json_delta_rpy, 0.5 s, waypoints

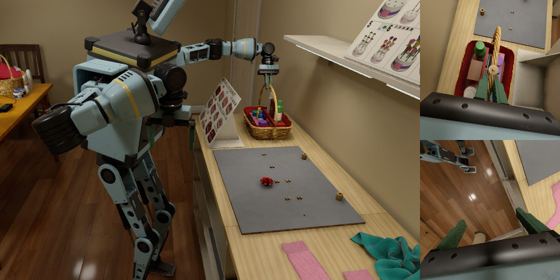R 297 -364 1140, 0 0 -100, 99 17 0, 110. L 497 581 1076, 18 -46 -87, -93 -37 0, 11. Base. Camera 621 -1152 1576, -23 87 -44, 96 27 3

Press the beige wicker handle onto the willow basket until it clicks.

{"left": {"position": {"x": 0.7, "y": -1.4, "z": -17.8}, "grip": 0.00}, "base": {"forward": 0.0, "left": -0.1, "turn_left": 0.0}}
